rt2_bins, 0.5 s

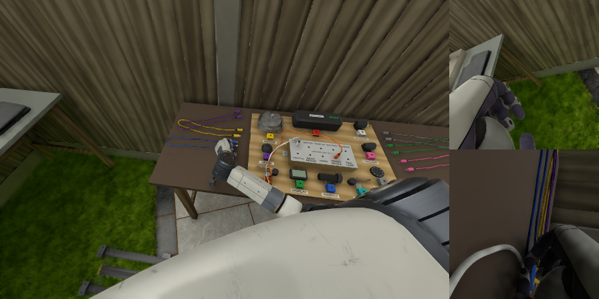R 535 -234 804, 25 -72 -65, 95 32 0, 1, tips 18 36 106, 19 59 108, 7 44 70, -9 40 62, -21 40 56. L 390 469 1136, 0 0 -100, -100 1 0, 10, tips 17 -29 107, 18 -65 108, 6 -43 74, -10 -40 66, -21 -40 59. Base. Head -22 55. Camera 117 -27 1474, 53 -22 -82, -38 -93 0

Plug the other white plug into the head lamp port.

0 128 128 152 128 128 128 255 126 121 136 127 133 136 128 128 124 127 128 125 127 128 125 128 128 128 128 128 128 228 128 128 128 128 128 128 128 128 128 128 128 128 128 128 128 128 128 128 128 128
